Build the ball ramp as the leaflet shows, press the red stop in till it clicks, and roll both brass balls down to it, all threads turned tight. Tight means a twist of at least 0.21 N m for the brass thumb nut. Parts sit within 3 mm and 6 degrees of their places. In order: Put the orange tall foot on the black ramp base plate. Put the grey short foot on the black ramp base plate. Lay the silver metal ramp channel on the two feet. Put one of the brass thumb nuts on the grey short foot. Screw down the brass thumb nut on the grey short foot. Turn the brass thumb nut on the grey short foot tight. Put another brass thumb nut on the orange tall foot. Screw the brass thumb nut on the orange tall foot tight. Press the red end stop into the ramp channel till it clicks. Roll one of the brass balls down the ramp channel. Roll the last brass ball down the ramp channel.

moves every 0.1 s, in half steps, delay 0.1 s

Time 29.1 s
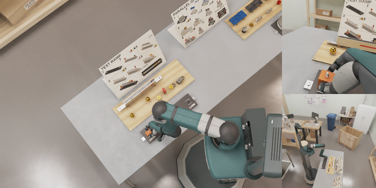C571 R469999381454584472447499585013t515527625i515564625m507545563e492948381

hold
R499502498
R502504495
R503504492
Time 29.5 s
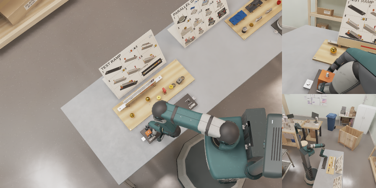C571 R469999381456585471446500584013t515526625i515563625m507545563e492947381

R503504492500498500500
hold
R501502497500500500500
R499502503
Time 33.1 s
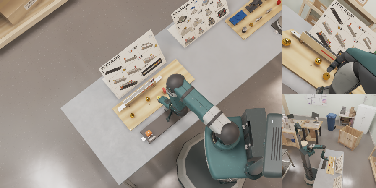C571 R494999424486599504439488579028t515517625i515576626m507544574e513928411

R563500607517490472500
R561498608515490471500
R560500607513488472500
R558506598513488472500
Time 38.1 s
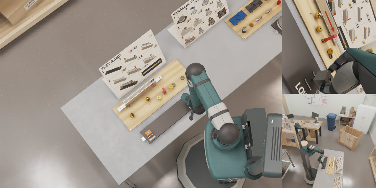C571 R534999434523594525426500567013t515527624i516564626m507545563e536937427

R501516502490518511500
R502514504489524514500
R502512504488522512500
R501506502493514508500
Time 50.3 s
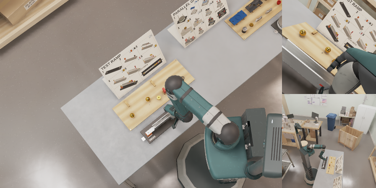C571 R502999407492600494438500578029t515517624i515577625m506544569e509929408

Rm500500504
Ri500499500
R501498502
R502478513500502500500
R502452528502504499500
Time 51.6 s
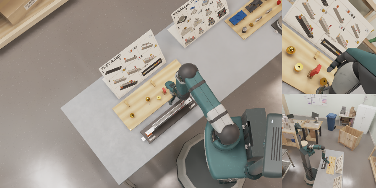C571 R505999447499600499448500586029t515517624i515576625m506544574e527917419

R508564554503502496500
R506564522
R504542503
R502516499
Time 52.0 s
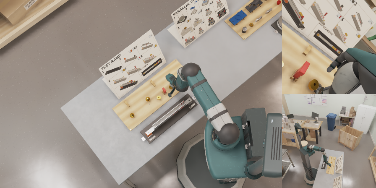C571 R506999460502600500450501587029t515517624i515576625m506544574e530930423

hold
hold
R501520497t500503500i500496500
R501538497t500505500i500495500
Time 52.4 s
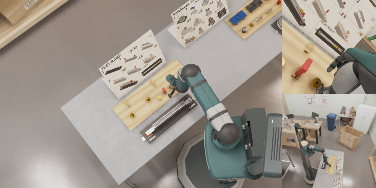C571 R506999460502600501450500587029t515517624i515576625m506544574e530932424

R501546497i500495500
R500540500t500504500i500495500
R500532500t500504500i500495500
R500522500i500495500
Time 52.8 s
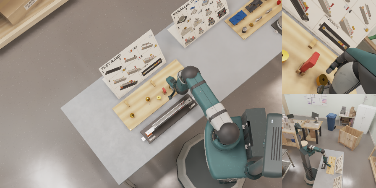C571 R507999460502600501450500587021t515521624i515571625m506544574e530940424

Rt500504500i500495500
R500504500t500504500i500499500
Rt500504500i500501500
Rt500501500i500497499
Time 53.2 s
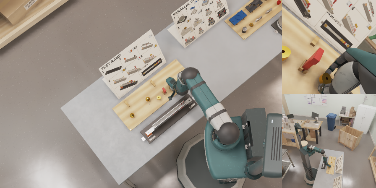C571 R507999460502600501450500587015t515525624i515566626m506544574e530943424

Rt501505499i501491498m500500499
Rt501509498i502488497m500500497
Ri501490498
Rt501510497i501490497m500500497
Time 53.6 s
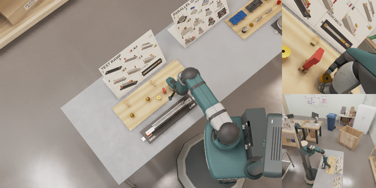C571 R507999460502600501450500587013t515526624i516565625m506544573e530943424

R501496497t501511497m500500497
R509480491i501489497m500500497
R520462482500502500500m500500497
R540458463500504500500m500500497
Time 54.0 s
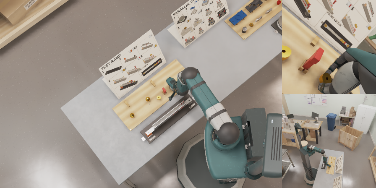C571 R507999459502600501450500587013t515527624i515564625m507544569e530942424

R557460448500508500500t501511497m500500497
R569464436500510500500m500500497
R575466431500510500500
R575468431500510500500m500501497
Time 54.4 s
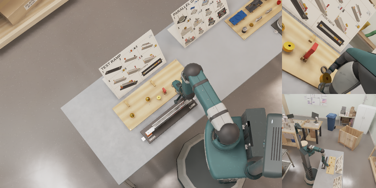C571 R518999449501600501454500589013t515527624i515564625m507544565e534932425

R568470439499510498500
R555482449499508498500
R543492464499508498500
R525498479
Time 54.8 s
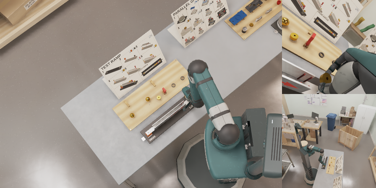C571 R532999436502600501461499592013t515527624i515564625m507545563e539928427

hold
R502500499500500500500
hold
hold
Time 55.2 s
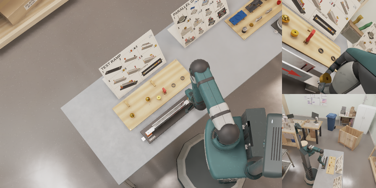C571 R535999434502600501463500593013t515527624i515564625m507545562e541928428

R499506503
R497514504
R499516503
R500512500
R500510500
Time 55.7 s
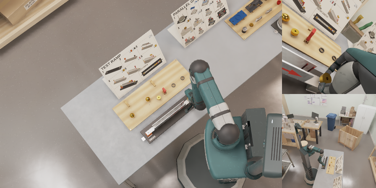C571 R535999434502600501462500593013t515527624i515564625m507545562e541931428

R500510500
Rt500511498i502488497
hold
hold
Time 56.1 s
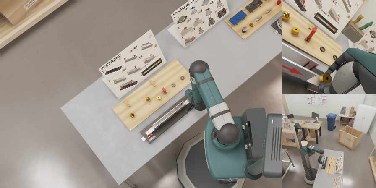C571 R535999434502600501462500593013t515526624i515564625m507545562e541932428

hold
R500500500
hold
hold
hold
R500500500
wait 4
R500500500
hold
hold
hold
Rt500507498i501494498
R500502500t500501500i500499500
R500504500t500498500i500502500
Rt500496500i500504500
Rt500491500i500511500m500499502
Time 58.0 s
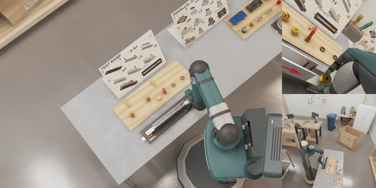C571 R535999434502600501463500593015t515525624i515565626m507545562e541932428

Rt500489500i500512500m500499507
Rt500494500m500499508
Ri500503500m500499507
Rt500501500m500500505
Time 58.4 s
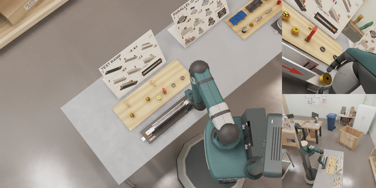C571 R535999434502600501462500593030t515515624i515577626m507544568e541932428

hold
Rm499500502
R500498500
R499498494m500500501
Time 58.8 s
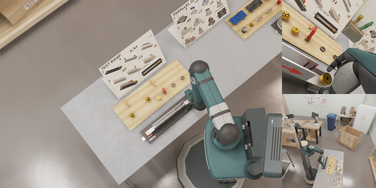C571 R535999434502600501462500593029t515516624i515577626m506543573e541932428

R497498479499502503500
R500498473497504504500
R511498477499504503500
R524500482500506500500
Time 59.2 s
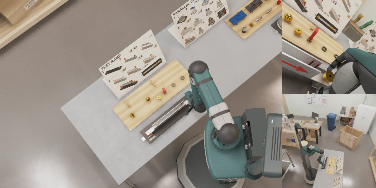C571 R535999430500600500464500593030t515516624i515578626m506544574e540933428

R538500477500510500500
R540500463i499493499
R528502447i500487499
R503502441499494498500i502482500
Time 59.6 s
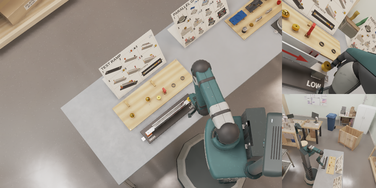C571 R541999426500600500469499595035t515516624i512589625m506544574e544935429

R473500453500486500500i503485500
R461500479500484500500i501498500
R462502509500488500500i500504500
R468500531
